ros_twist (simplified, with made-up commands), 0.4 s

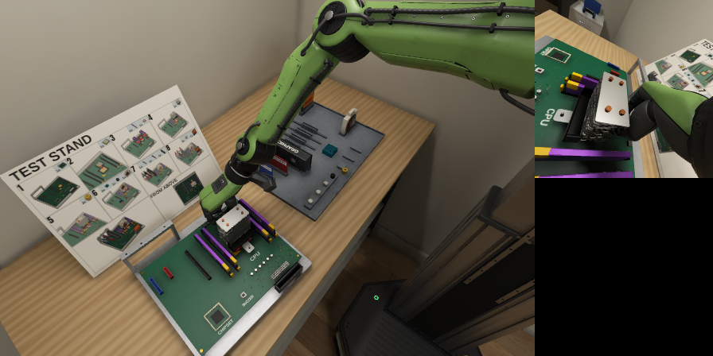R 281 -615 57, 2 0 -100, 90 -44 2, 5, tips 13 32 125, 17 59 125, 7 45 70, -10 42 62. Base. Camera 523 -263 730, -48 -40 -78, -63 77 0

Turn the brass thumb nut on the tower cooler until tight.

twist: {linear: {x: 0.000, y: 0.000, z: 0.000}, angular: {x: 0.00, y: 0.00, z: 0.00}}
gripper: {position: 0.011}
thumb: {thumb_x: -0.007, thumb_y: -0.046, thumb_z: 0.010}
index: {index_x: -0.010, index_y: 0.046, index_z: 0.012}
middle: {middle_x: 0.000, middle_y: 0.000, middle_z: 0.000}
ring: {ring_x: 0.000, ring_y: 0.000, ring_z: 0.000}
cmd_vel: {linear: {x: 0.000, y: 0.000}, angular: {z: 0.000}}
